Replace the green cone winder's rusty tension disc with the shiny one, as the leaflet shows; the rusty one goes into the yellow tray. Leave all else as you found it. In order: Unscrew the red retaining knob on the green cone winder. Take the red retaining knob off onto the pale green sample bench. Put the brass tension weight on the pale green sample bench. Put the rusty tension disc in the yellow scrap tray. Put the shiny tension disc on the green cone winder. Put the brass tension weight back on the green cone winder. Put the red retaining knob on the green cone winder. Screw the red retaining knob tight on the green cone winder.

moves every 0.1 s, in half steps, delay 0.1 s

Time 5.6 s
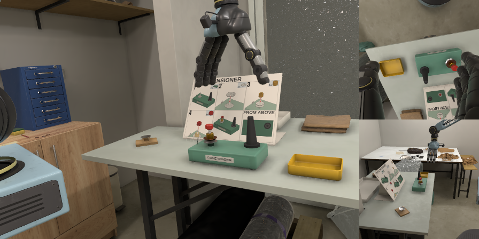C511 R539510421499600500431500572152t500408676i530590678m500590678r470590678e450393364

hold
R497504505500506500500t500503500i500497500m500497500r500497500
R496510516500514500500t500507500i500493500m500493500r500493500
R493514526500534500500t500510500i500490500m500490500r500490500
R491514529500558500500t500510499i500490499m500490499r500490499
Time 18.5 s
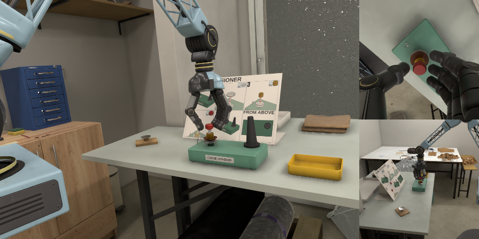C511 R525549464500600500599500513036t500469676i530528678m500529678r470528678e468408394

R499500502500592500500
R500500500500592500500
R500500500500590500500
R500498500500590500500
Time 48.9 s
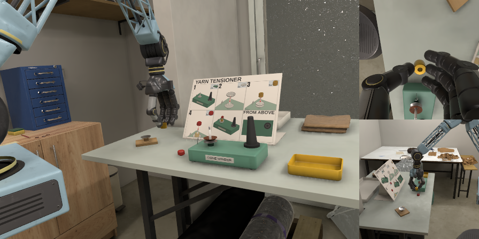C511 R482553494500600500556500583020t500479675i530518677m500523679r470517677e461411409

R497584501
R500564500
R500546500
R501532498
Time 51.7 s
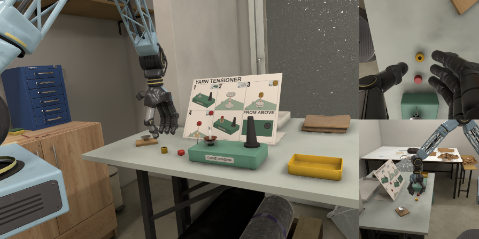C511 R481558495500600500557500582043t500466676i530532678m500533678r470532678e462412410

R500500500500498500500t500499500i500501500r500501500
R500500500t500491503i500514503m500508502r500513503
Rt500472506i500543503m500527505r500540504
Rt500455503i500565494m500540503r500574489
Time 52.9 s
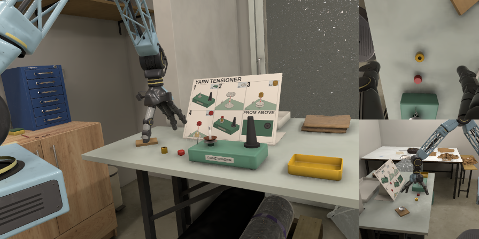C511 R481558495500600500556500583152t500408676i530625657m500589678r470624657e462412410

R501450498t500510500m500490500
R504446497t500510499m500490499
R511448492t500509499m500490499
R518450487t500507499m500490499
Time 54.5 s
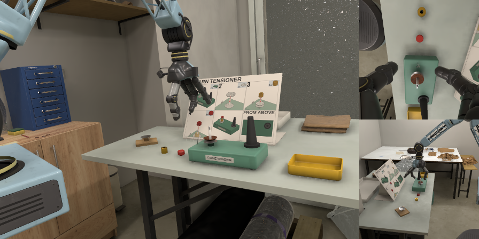C511 R507538477500600501556500583071t500446676i530625657m500541670r470624657e463404391

R547500469t500507495m500498499e515504485
R547500469498500499500t500502502i500497503m500494499r500498502e514504487
R547504469t500501497i500499500m500500501r500501500e516504488
R541510470t500503497m500501500
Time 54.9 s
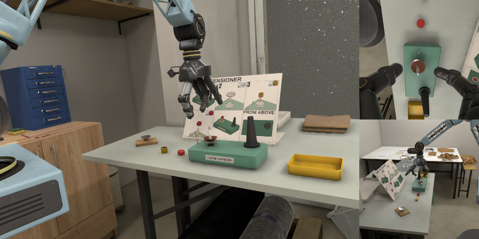C511 R518538470500600500556500583059t500455671i530625657m500538667r470624657e467405388

R533522477t500504497i500499500m500498499r500498502
R521528486t500501496i500504497m500502500r500499500
R510520494i500503497m500502500
hold
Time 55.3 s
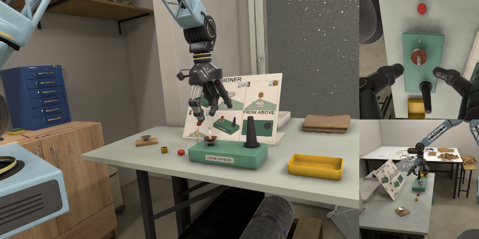C511 R525543465500600500556500583055t500459668i530620661m500538667r470623658e471407387

Ri500505496r500502499
Rt500500499i500503497r500501500
R500502500
R501516498i500505496
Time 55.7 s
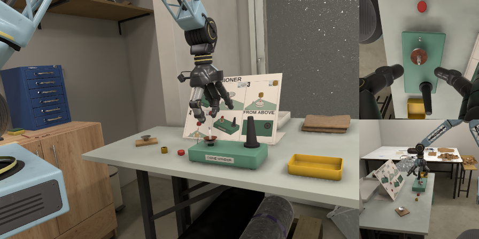C511 R525543465500600500556500583057t500459665i530619662m500539667r470626656e471407387

R500534500
R502546501t500499500
R500550500i500505496
R500546500
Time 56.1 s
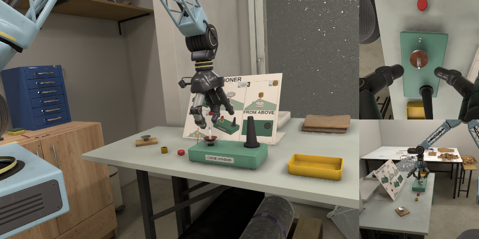C511 R525551464500600500556500583057t500459665i530622659m500539667r470625657e475410390

R500542500i500502498
R500536500
R500528500
R500516500
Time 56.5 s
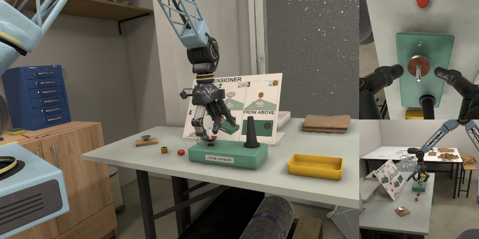C511 R525559464500600500556500583057t500459665i530625657m500539667r470625657e478414393

hold
hold
hold
Rt500502497m500498497
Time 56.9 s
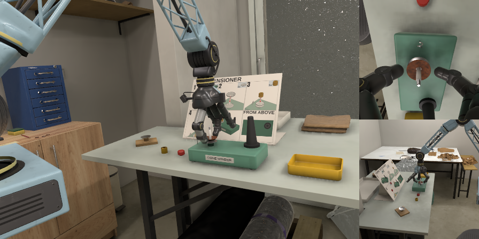C511 R525561464500600500556500583057t500459665i530625657m500539667r470625657e478414393

Rt500505493m500495493
Rt500508493m500492493
Rt500510495m500490496
Rt500499503i500499501m500499500
Rt500495504i500499500m500499500
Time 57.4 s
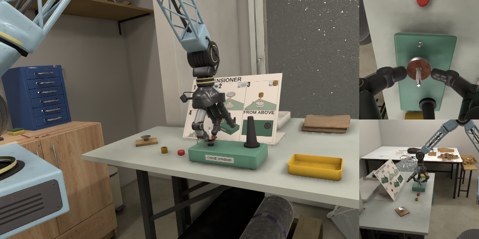C511 R525561464500600500556500583039t500467658i530625657m500530660r470625657e478414393

Rt500497500m500497500
Rt500502497i500501499
Rt500504497
Rm500499500
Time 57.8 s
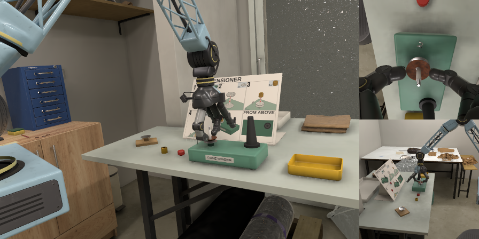C511 R526561465500600500556500583039t500465658i530625656m500528661r470625657e478414393

Rt500504500
Rt500503500i500499501m500497499
Rt500504499i500495505m500494497r500497502
Rt500505498i500493506m500490496r500493506
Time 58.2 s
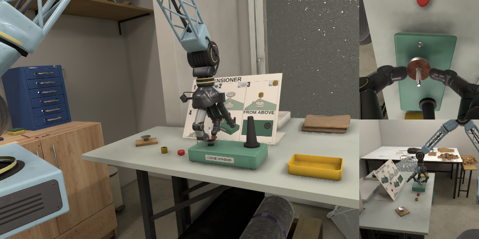C511 R525561464500600500556500583038t500467658i530625657m500529661r470625657e478414393

Ri500493506r500493506
Ri500492506r500492506
Ri500492506r500492506
Ri500492506r500492506
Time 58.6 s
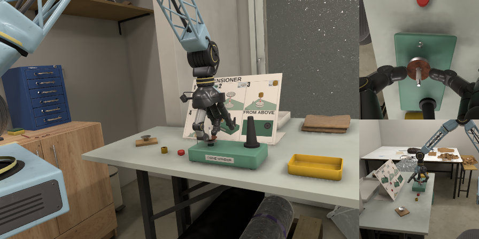C511 R525561464500600500556500583038t500467658i530615665m500528661r470614666e478414393

Ri500492505m500491497r500492505
Ri500492505r500492505
R500494500i500492505r500494504
R500486500i500492504r500493504
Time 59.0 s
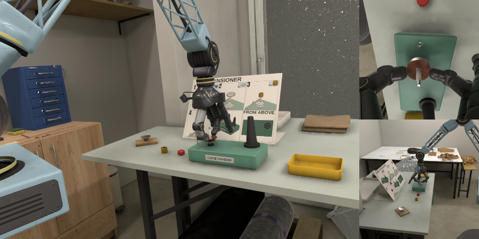C511 R525561464500600500556500583038t500467658i530606671m500528661r470606671e478414393

R498480499m500492497r500495503
R498476499i500496502r500498501
R500464500i500495502r500498501
R500450500r500499500
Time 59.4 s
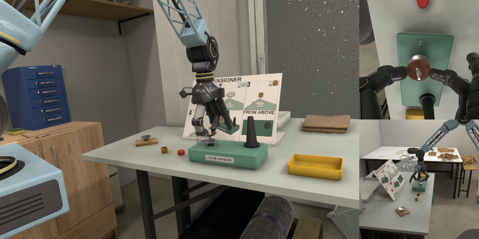C511 R525555465500600500556500583038t500467658i530598675m500528661r470601674e476411391

R501442498
R503440499r500498500
R505432498m500493497r500497501e479480475
R511428492r500496502
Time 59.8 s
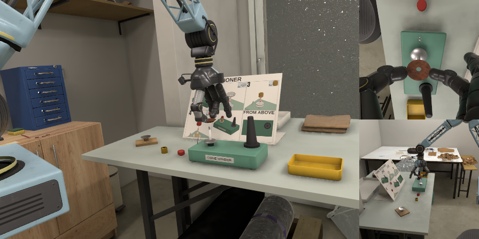C511 R526543464500600500556500583038t500467658i530595676m500528661r470598675e471407388

R529438480500494500500
R550454466500486500500
R571476452499472502500
R583492443499458502500
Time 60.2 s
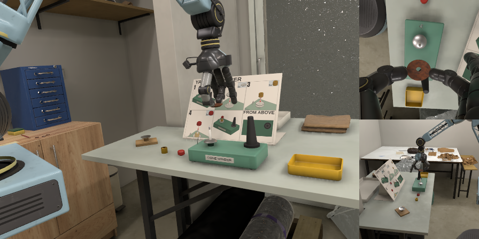C511 R534531459501600500549500587038t500467658i530595676m500528661r470595676e469404382

R590502440500450500500
R591504438500450500500
R593502439498450499500
R593504439498450499500e554530459
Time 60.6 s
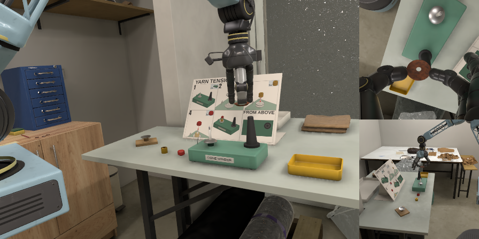C511 R553531446499600500514500599038t500467658i530595676m500528661r470595676e478408374

R590502440501448498500
R589502437501450498500
R590504440498450499500
R588510443498450499500
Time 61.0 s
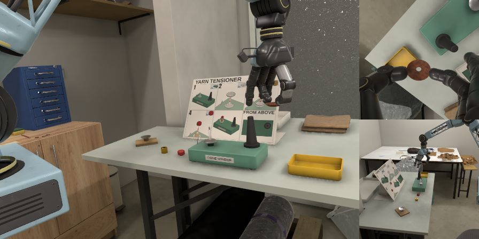C511 R573531432500600501475499597038t500467658i530595676m500528661r470595676e490415365

R583526445499452497500
R570546451501458498500
R549568468500470500500
R531584481498482499500
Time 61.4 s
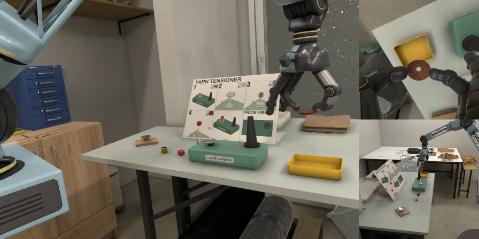C511 R590539421499600501444499583038t500467658i530595676m500528661r470595676e502425358

R513576493499492497500e528534495
R502554501
R497528501
R497510501
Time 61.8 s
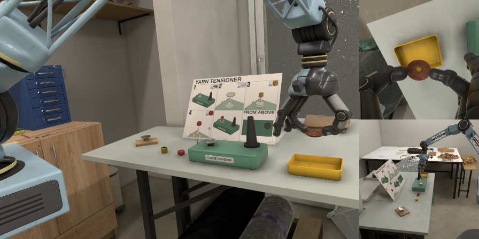C511 R592553420500600500440500580038t500467658i530595676m500528661r470595676e509434357

hold
hold
R501516503
R502532505
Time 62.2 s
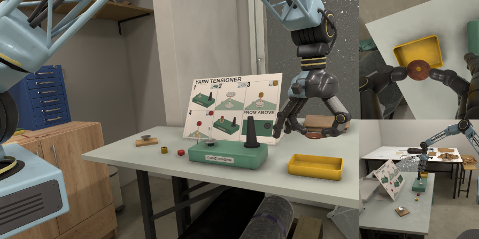C511 R592555420500600500440500580038t500467658i530595676m500528661r470595676e509435357

R505550507
R504560509
R502560505
R502554501
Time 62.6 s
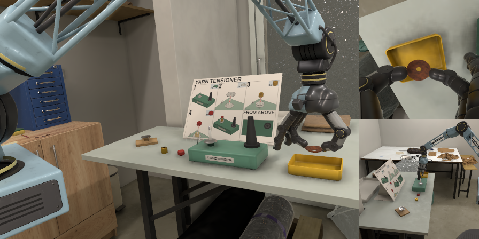C511 R593567421500600500440500580038t500467658i530595676m500528661r470595676e514441360

R500540500
R499530502
R499514502
hold
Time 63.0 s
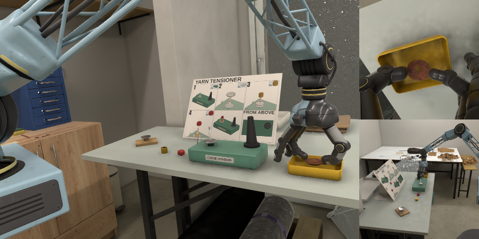C511 R593574421500600500440500580038t500467658i530595676m500528661r470595676e516444360

hold
Rt500504498m500495498
R500500500500502500500t500501499m500498499
R500500500500504500500t500499500m500501500
R500498500500504500500
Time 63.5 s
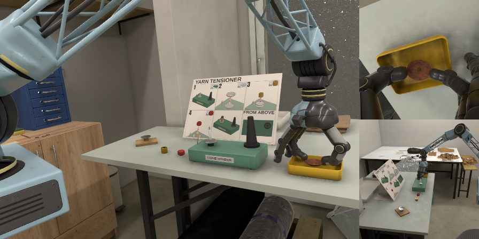C511 R593574421500600500441500580038t500467658i530595676m500528661r470595676e516444361

Rt500498500m500501500
R500500500500502500500t500497500i500509496m500504500r500508496
R500500500500504500500t500494503i500517491m500507501r500517491
R500496500t500492508i500517490m500509506r500517490
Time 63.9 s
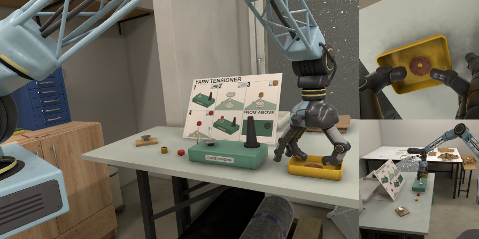C511 R593574421500600500442500582043t500465658i530599674m500531661r470599675e516444361

R500484500500496500500t500495507i500516489r500515490
R500468500500492500500t500499502i500514489r500512491
R498448499500494500500i500511492r500511491
R500428500t500500499i500507495
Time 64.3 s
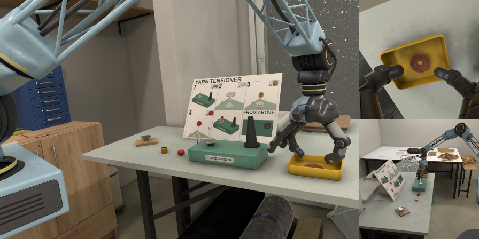C511 R593569421500600500440500580056t500459665i530619661m500539667r470619662e515442360

R499412502t500500499r500504496
R496400503500504500500t500499500e469460490
R489396508500508500500i500501499e467458493
R477400517500510500500r500501499
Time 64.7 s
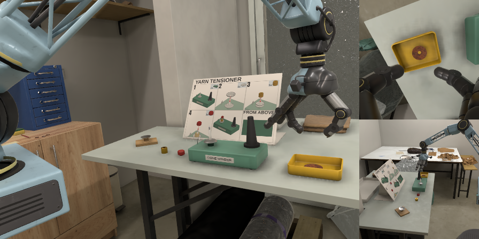C511 R593549422501600500441500581056t500459664i530623658m500539667r470624657e509434358

R458416536499512502500
R440436552499516502500
R430460562499518502500
R422480567499516502500
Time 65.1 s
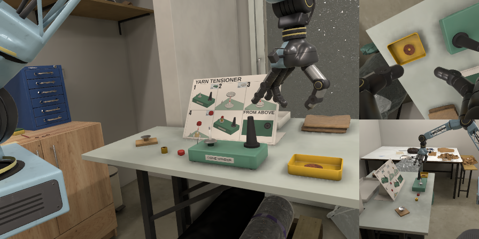C511 R582532430501600500450500587057t500459664i530623658m500539667r470624657e499423361

R419496570500516500500
R418500571500518500500
R418500571501518503500
R418502571501518503500e474484531
